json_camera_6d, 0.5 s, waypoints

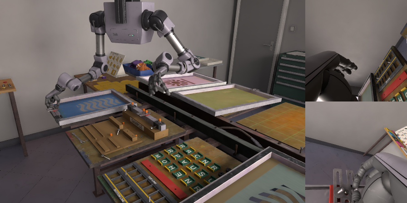R -677 41 1626, 1 93 36, -100 0 1, 0, tips 15 36 109, 22 55 110, 5 45 63, -12 43 56, -28 40 51. L 38 -42 1164, 30 91 -30, 71 0 70, 96, tips 15 12 123, 26 -105 124, 5 -106 125, -16 -106 122, -40 -102 103. Base. Camera 668, 0 -93 -36
{"right": {"position": [-0.677, 0.041, 1.626], "rotation": [-0.009, 0.364, -0.932, -1.000, 0.004, 0.011], "gripper": 0.000, "thumb": [0.015, 0.036, 0.109], "index": [0.022, 0.055, 0.110], "middle": [0.005, 0.045, 0.063], "ring": [-0.012, 0.043, 0.056], "little": [-0.028, 0.040, 0.051]}, "left": {"position": [0.038, -0.042, 1.164], "rotation": [-0.635, 0.421, 0.648, 0.714, -0.002, 0.700], "gripper": 0.096, "thumb": [0.015, 0.012, 0.123], "index": [0.026, -0.105, 0.124], "middle": [0.005, -0.106, 0.125], "ring": [-0.016, -0.106, 0.122], "little": [-0.040, -0.102, 0.103]}, "base": [0.000, 0.000, 0.000]}

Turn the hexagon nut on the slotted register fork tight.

{"right": {"position": [-0.677, 0.041, 1.627], "rotation": [-0.228, 0.361, -0.904, -0.974, -0.078, 0.214], "gripper": 0.000, "thumb": [0.021, 0.062, 0.092], "index": [0.020, 0.032, 0.091], "middle": [0.005, 0.045, 0.064], "ring": [-0.012, 0.043, 0.056], "little": [-0.028, 0.040, 0.051]}, "left": {"position": [0.038, -0.042, 1.164], "rotation": [-0.635, 0.420, 0.648, 0.714, -0.001, 0.700], "gripper": 0.096, "thumb": [0.015, 0.012, 0.123], "index": [0.026, -0.105, 0.124], "middle": [0.005, -0.106, 0.125], "ring": [-0.016, -0.106, 0.122], "little": [-0.040, -0.102, 0.103]}, "base": [0.000, 0.000, 0.000]}
